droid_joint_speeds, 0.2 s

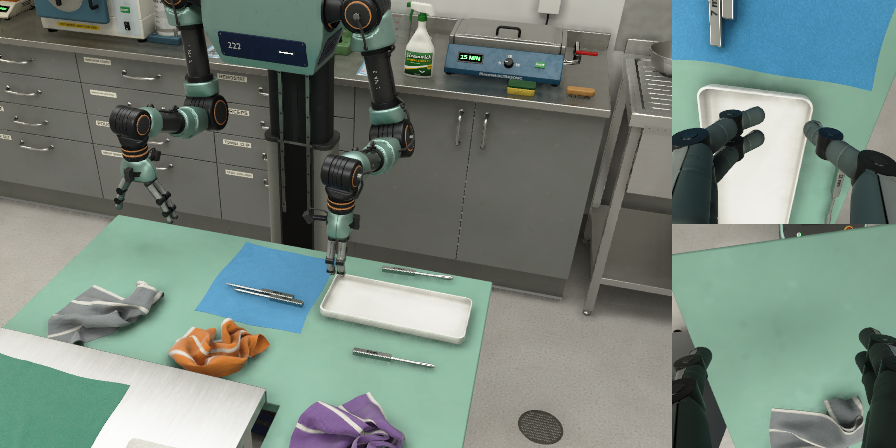R joints 0 -9 114 -10 -114 -94, 399 -204 958, 0 0 -100, 0 100 0, 126, tips 0 -75 146, 12 74 147, -12 74 147. L joints -3 16 110 16 -107 13, 396 301 928, 0 -1 -100, -99 -13 0, 34, tips 0 26 146, 12 -25 147, -12 -25 146. Torso joints 860. Base. Camera 1621 732 1884, -79 -28 -55, -35 94 1

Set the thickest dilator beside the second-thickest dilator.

[0.00, 0.00, 0.00, 0.00, 0.00, 0.00, 0.00, 0.000, 0.000, 0.000, 0.000, 0.000, 0.000, 0.000, 0.000, 0.000, -0.44, 0.72, 0.26, 0.70, 0.30, 0.34, 0.73, 0.000, 0.000, 0.000, 0.000, 0.000, 0.000, 0.000, 0.000, 0.000, 0.000, 0.000, 0.000, 0.00]
